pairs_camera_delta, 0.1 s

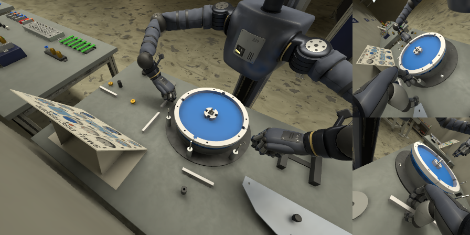R -44 -106 850, -2 59 81, 86 42 -29, 24, tips 15 27 124, 24 66 126, 6 66 125, -10 40 66, -21 39 59. L 289 104 513, -1 60 80, 80 49 -35, 32, tips 15 -23 124, 24 -70 125, 6 -70 125, -10 -40 66, -22 -40 59. Base. Camera 641, 1 -60 -80

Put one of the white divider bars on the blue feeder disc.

R: position x=+0 y=+4 z=+5 rotation rx=-0.2 ry=+0.0 rz=-0.1 grip=-8 thumb thumb_x=+0 thumb_y=+4 thumb_z=+0 index index_x=+0 index_y=-5 index_z=+0 middle middle_x=+0 middle_y=-4 middle_z=+0 little little_x=+0 little_y=+0 little_z=+0 | L: position x=+0 y=+0 z=+0 grip=+1 thumb thumb_x=+0 thumb_y=-1 thumb_z=+0 index index_x=+0 index_y=+1 index_z=+0 middle middle_x=+0 middle_y=+1 middle_z=-1 ring ring_x=+0 ring_y=+0 ring_z=+0 little little_x=+0 little_y=+0 little_z=+0 | base forward=+0 left=+0 turn_left=+0.0
